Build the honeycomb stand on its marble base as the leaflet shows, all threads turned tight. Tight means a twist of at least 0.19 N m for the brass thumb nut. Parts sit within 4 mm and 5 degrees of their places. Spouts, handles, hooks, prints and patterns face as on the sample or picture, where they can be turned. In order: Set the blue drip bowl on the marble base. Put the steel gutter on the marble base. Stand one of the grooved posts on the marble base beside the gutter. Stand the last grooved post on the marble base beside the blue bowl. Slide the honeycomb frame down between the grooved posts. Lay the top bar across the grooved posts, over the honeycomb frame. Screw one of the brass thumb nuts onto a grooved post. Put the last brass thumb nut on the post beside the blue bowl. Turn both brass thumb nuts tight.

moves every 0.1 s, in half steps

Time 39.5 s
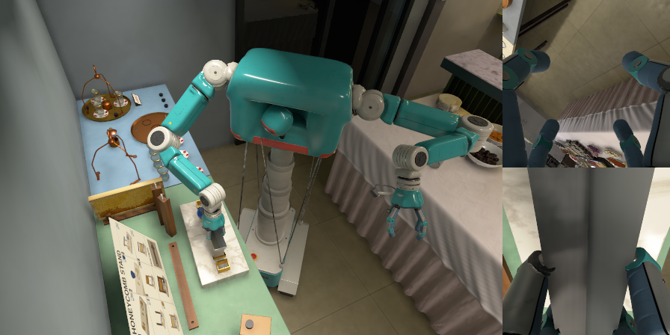C545 R476765418501600491592496461000t500495619i509500617m500508618r493500618e428700476 L621691380507581442464556575081t500548623i548500623m500453623r452500623e679654448

R500502500i489495495m499488494r515496491
R502506501i489495495m499488494r515496491
R502508501i489495495m498488494r515496491
R501510503i489495495m498488494r515496491
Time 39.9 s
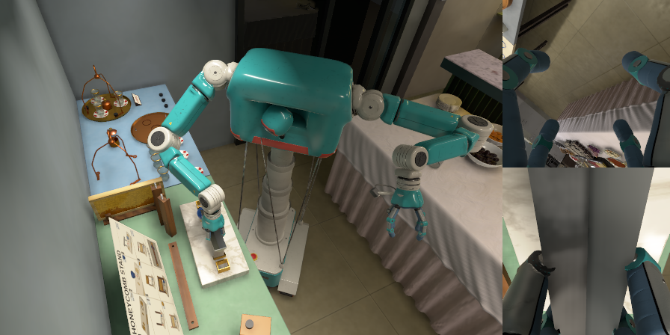C545 R477767418501600491592496461000t500495619i509500618m500508618r493500618e428700476 L621691380507581442464556575081t500548623i548500623m500453623r452500623e679654448

R499508502i489495495m498488494r515496491
R497502501500500500500i489495495m498489494r515495491
Ri489495495m498489494r515495491
Ri489495495m498489495r515495492
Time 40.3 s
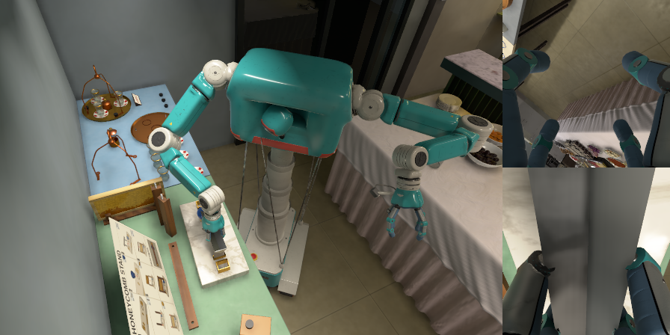C545 R477768418501600491592495462000t500495619i509500618m500508618r493500618e428701476 L621691380507581442464556575081t500548623i548500623m500453623r452500623e679654448

Ri489495495m498489495r515495492
R500500500i489495495m498489495r515495491
R500506500i489495495m498489494r515495491
R500506500i489495495m498488494r515495491
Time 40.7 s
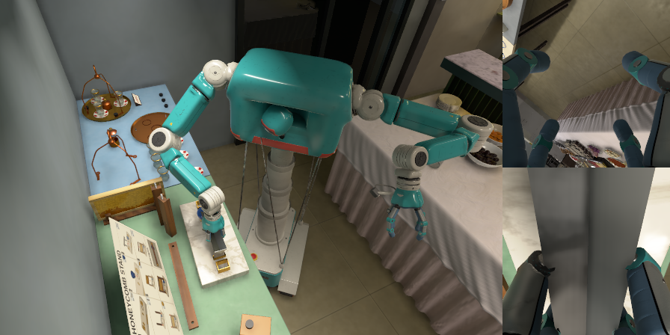C545 R477769418501600491592495462000t500495619i509500618m500508618r493500618e429701476 L621691380507581442464556575081t500548623i548500623m500453623r452500623e679654448

R499502502i489495495m498489494r515495491
Ri489495495m498489495r515495491
Ri489495495m498489495r515495491
Ri489495495m498489495r515495491
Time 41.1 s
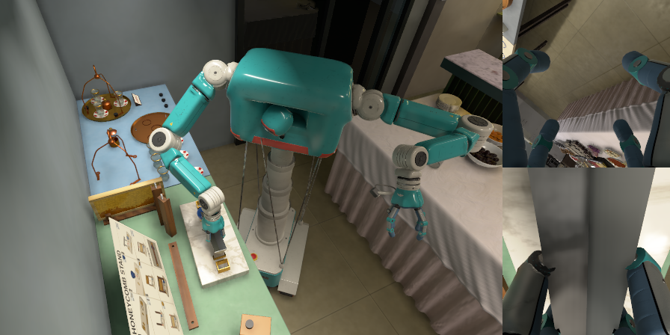C545 R476769418501600491592495462000t500495619i509500618m500508618r493500618e429701476 L621691381507581442464556575081t500548623i548500623m500453623r452500623e679654448

Rt500506497i494497498m499494498r508498496
Rt500500499i499500500m500500499r501500500
Rt500499500i501500500m500501500r499500500
Rt500498500i502500500m500502500r498500500
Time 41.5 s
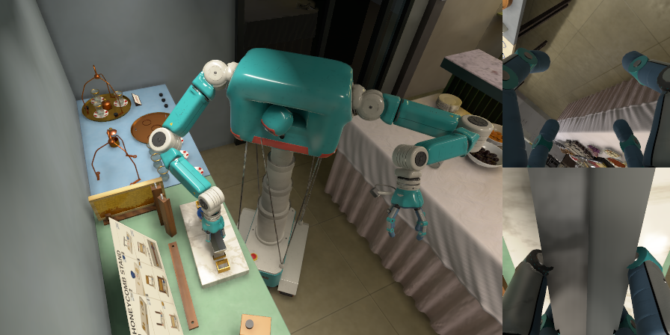C545 R476769418501600491592495462004t500493619i511500619m500510619r491500619e429701476 L621691381507581442464556575081t500548623i548500623m500453623r452500623e679654448

Rt500497500i503500500m500503500r497500500
Rt500488501i509500501m500509501r490500501
Rt500474502i523500503m500523503r477500503
Rt500464502i537500503m500536503r464500503
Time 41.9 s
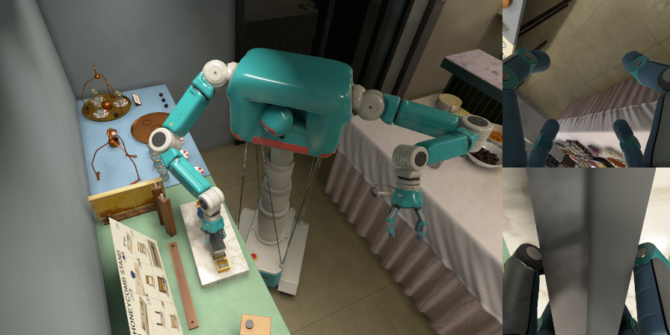C545 R476770418501600491592496461024t500481621i520500620m500519620r482500620e429701476 L621691380507581442464556575081t500548623i548500623m500453623r452500623e679654448

Rt500472502i529500502m500528502r471500502
R502498501t500486501i515500501m500516501r484500501
Rt500496501i502500500m500505500
hold
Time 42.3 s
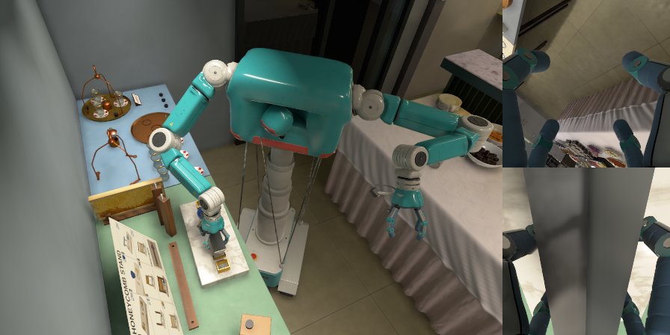C545 R476770418501600491592496462077t500455623i546500623m500545623r455500623e429702476 L621691380507581442464556575081t500548623i548500623m500453623r452500623e679654448

hold
hold
R501482503
R501464503
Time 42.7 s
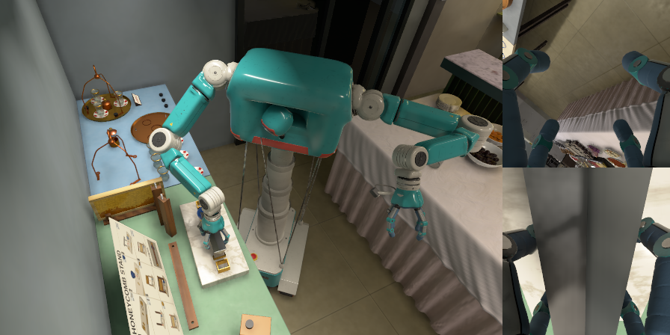C545 R476769418501600491592496462077t500455623i545500623m500545623r455500623e428701476 L621691380507581442464556575081t500548623i548500623m500453623r452500623e679654448

R499442504
R498422506
R498406506
R494398508497500501500t500504500i496500500m500496500r504500500
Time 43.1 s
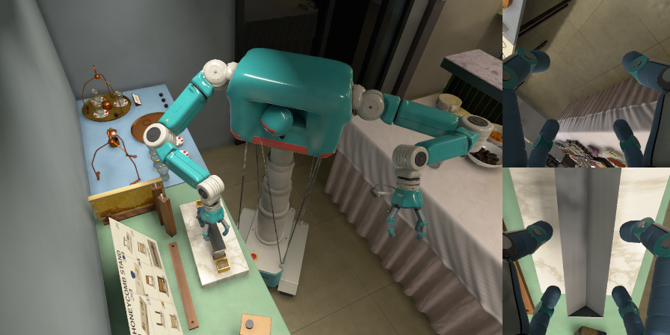C545 R476754419501600491592495462077t500455623i545500623m500545623r455500623e424695475 L621691380507581442464556575081t500548623i548500623m500453623r452500623e679654448

R470406518488506504500t500505500i495500500m500495500r505500500
R443422529480510508500t500505500i495500500m500495500r505500500
R427430535477512508500t500505500i495500500m500495500r505500500
R422432536476512510500t500505500i495500500m500495500r505500500
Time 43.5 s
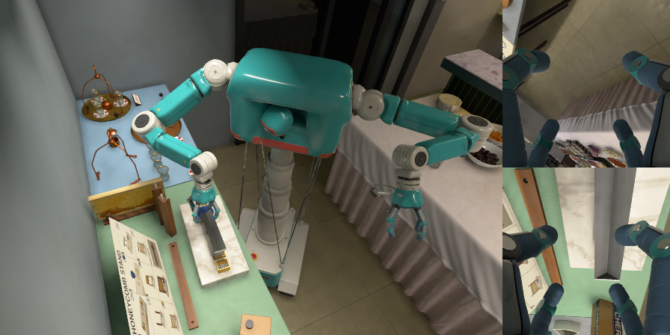C545 R466736424496598478590494457067t500460623i540500623m500540623r460500623e413687483 L620691380507581442464556575081t500548623i548500623m500453623r452500623e679654448

R421434533478512511500t500504500m500495500r505500500
R422434531479510510500t500505499i493500499m500493499r507500499
R421434530478510511500t500501500i498500500m500498500r502500500
R422440531478512511500t500506499i492500499m500492499r508500499
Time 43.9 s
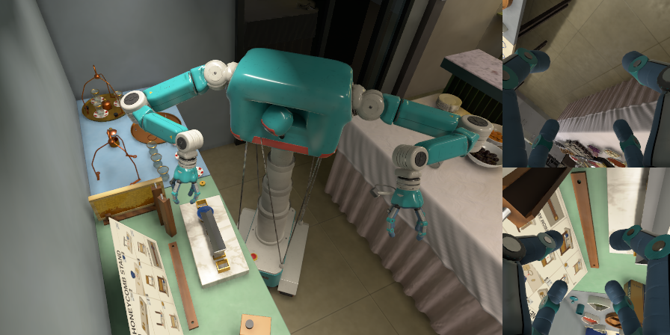C545 R448722430486592463587493451056t500465623i534500622m500534622r466500622e402676498 L620691380507581442464556575081t500548623i548500623m500453623r452500623e679654448

R426446529479510512500t500499501i501500501m500501501r499500501
R436458526483508510500
R452470520485508507500
R469482513489506505500t500499500r498500500
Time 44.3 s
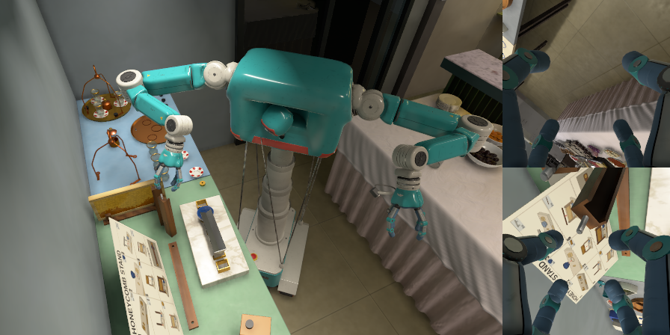C545 R435713436477585452584492446056t500465624i534500623m500535623r466500623e396664513 L621691381507581442464556575081t500548623i548500623m500453623r452500623e679654448

R485490507
hold
hold
hold
hold
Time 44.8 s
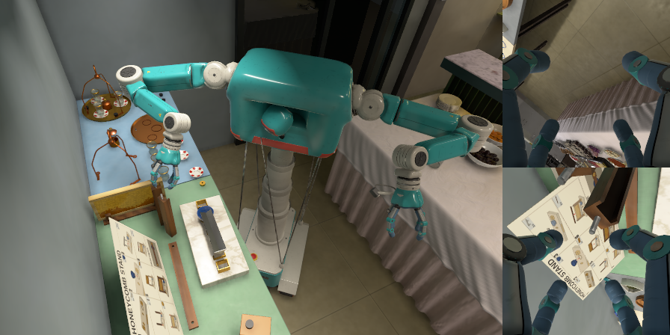C545 R433712436475584451583492445057t500465623i535500623m500535623r465500623e396662515 L621691380507581442464556575081t500548623i548500623m500453623r452500623e679654448

R500500500504502501500
R499504497510502500500
R497510493517504497500
R496512495522506496500
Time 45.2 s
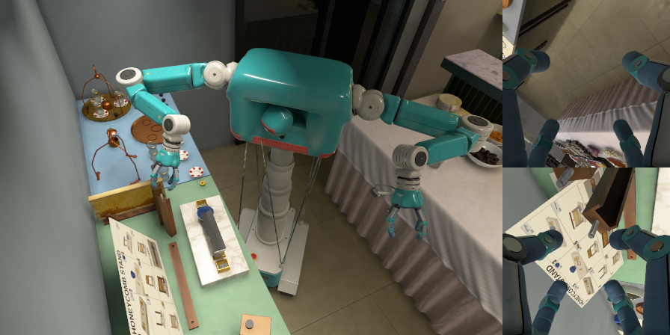C545 R432713436475587457582495443057t500465623i535500623m500535623r465500623e397664512 L621691381507581442464556575081t500548623i548500623m500453623r452500623e679654448

R497514493528506495500
R497518491532506496500
R497520491533508494500
R497520491533508494500
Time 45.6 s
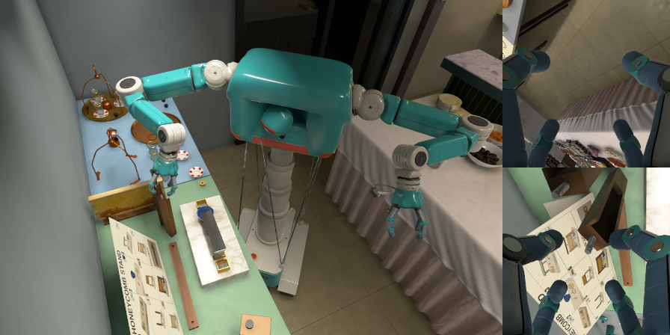C545 R432718434477595479579506439057t500465623i535500623m500535623r465500623e399668502 L621691380507581442464556575081t500548623i548500623m500453623r452500623e679654448

R496520492533508494500
R496518492532508496500
R497524493528506498500
R497530493521504498500
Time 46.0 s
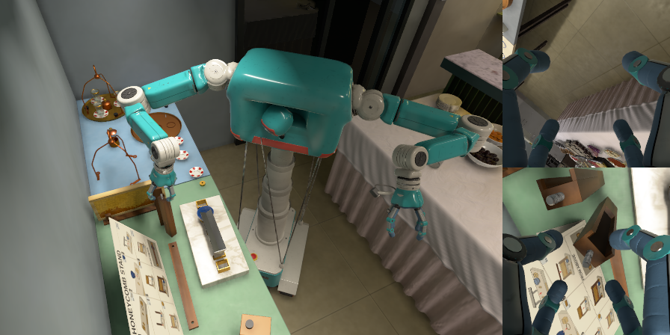C545 R431723433480598503576518438057t500465623i535500623m500535623r465500623e402671492 L621691380507581442464556575081t500548623i548500623m500453623r452500623e679654448

R497534498511502498500
R499534502
R501532503500500500500
R502526501
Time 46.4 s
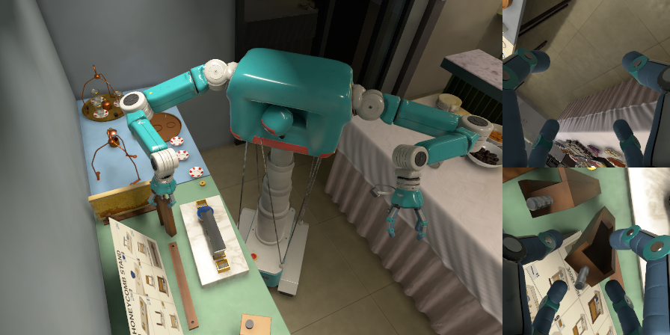C545 R430730433481598509576520438057t500465623i535500623m500535623r465500623e404675491 L621691381507581442464556575081t500548623i548500623m500453623r452500623e679654448

R500514500
hold
hold
Rt500505500i495500500m500495500r504500500
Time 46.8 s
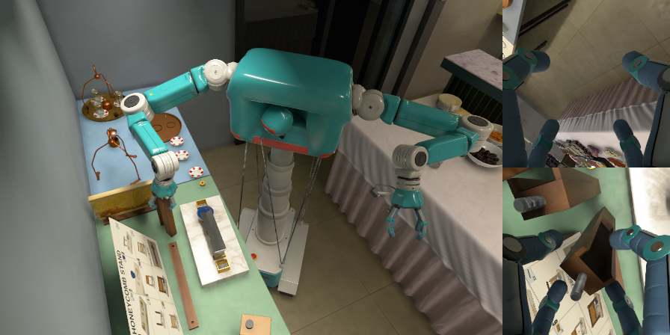C545 R430733432481598509576520438057t500465623i535500623m500535623r465500623e404676491 L621691380507581442464556575081t500548623i548500623m500453623r452500623e679654448

Rr505500500
Rt500506500i495500500m500495500r505500500
Rt500506500i495500500m500495500r505500500
Rt500506500i495500500m500495500r505500500
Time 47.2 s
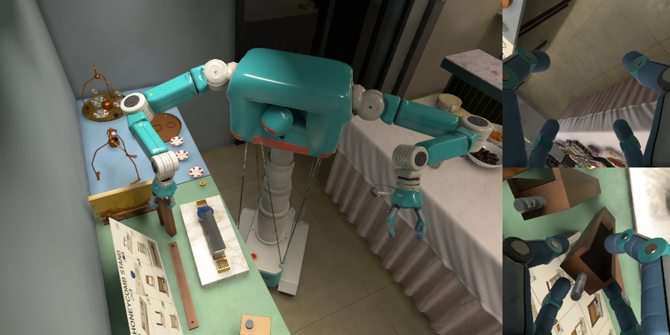C545 R430733432481598509576520438044t500472623i529500623m500529623r471500623e404676491 L621691380507581442464556575081t500548623i548500623m500453623r452500623e679654448

Rt500506500i495500500m500495500r505500500
Rt500506500i495500500m500495500r505500500
Rt500506500i495500500m500495500r505500500
Rt500501500i495500500m500494500r505500500
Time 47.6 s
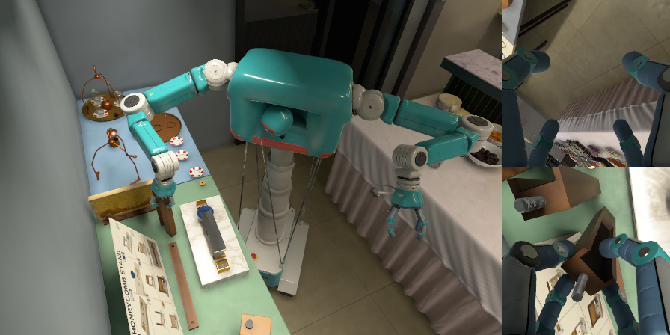C545 R430732432481598509576520438035t500478624i523500623m500525624r476500623e404676491 L621691380507581442464556575081t500548623i548500623m500453623r452500623e679654448

Ri495500500m500499499r505500500
Ri494500500r505500500
Ri494500500r505500500
Ri494500500r505500500
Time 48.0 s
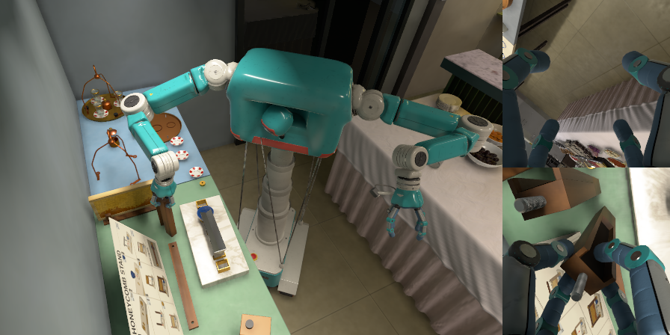C545 R430732432481598509576520438036t500476624i517500624m500525623r482500623e404676491 L621691380507581442464556575081t500548623i548500623m500453623r452500623e679654448

Ri494500500r505500500
Ri494500500r505500500
Ri494500499r505500500
Rt500503499i497500499r502500499
Rt500515493i481500488m500481492r519500489
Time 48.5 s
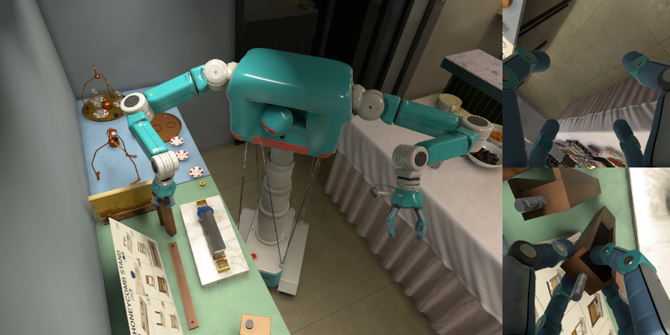C545 R430732432481598509576520438036t500477624i513500624m500525623r485500624e404676491 L621691380507581442464556575081t500548623i548500623m500453623r452500623e679654448

Rt500526485i467500473m500466479r533500474
Rt500532478i460500460m500458468r540500462
Ri461500462m500460469r539500463
Rt500528482i463500467m500462474r536500468
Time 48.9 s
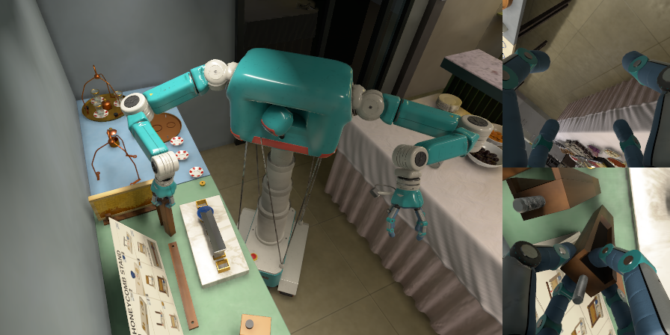C545 R430733432481598509576520438030t500480622i512500622m500523622r487500622e404676491 L621691380507581442464556575081t500548623i548500623m500453623r452500623e679654448

Rt500522487i469500476m500469481r530500477
Rt500522488i470500477m500470482r530500478
hold
R502494501
R502482501
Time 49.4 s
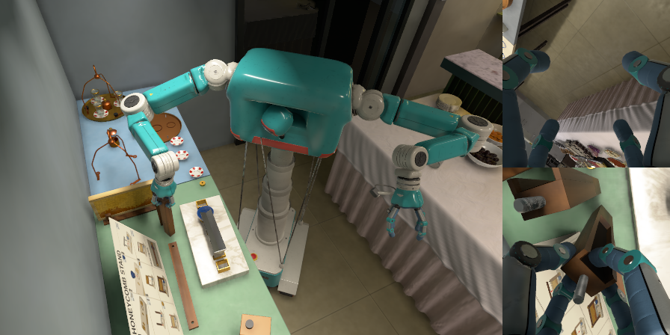C545 R431732432481598509576520438031t500479622i512500623m500523622r487500622e404676491 L620691380507581442464556575081t500548623i548500623m500453623r452500623e679654448

R502468501
R500460500
R500462500t500524486i468500474m500468480r532500475
R502474501t500526484i465500470m500464476r535500471
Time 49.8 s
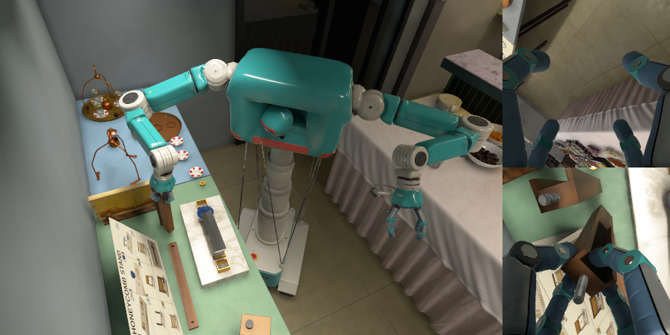C545 R430725432481598508576520438030t500479622i512500623m500523622r487500622e404673490 L620691380507581442464556575081t500548623i548500623m500453623r452500623e679654448

Rt500529481i463500465m500461472r537500466
Rt500530480i461500463m500460470r538500464
hold
hold
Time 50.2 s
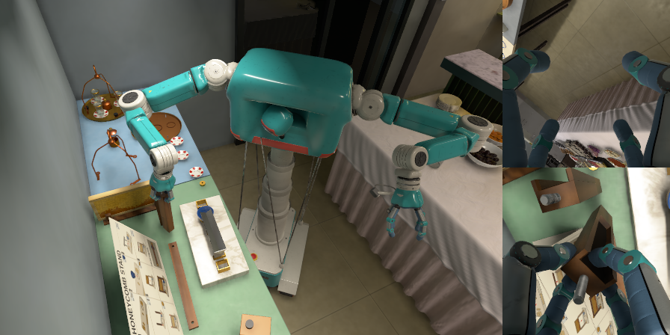C545 R431725432481598509576520438030t500480622i512500622m500523622r487500622e404673490 L620691380507581442464556575081t500548623i548500623m500453623r452500623e679654448

R506490495500496500500
R515480486500490500500
R525468474500482500500e508472467
R533460467501476498500e511464459
